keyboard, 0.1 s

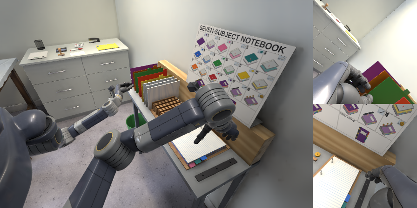R 185 414 368, -18 97 14, 90 10 43, 96, tips 15 -12 123, 21 106 124, 4 106 125, -13 107 122, -28 104 102. L -169 500 885, 76 0 64, 64 6 -76, 10, tips 15 -34 125, 21 -59 126, 4 -60 125, -12 -60 122, -27 -62 109. Base. Camera 594, 0 60 80, 100 1 0

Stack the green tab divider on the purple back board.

L> d1 r1 w9 k1 l1 x1
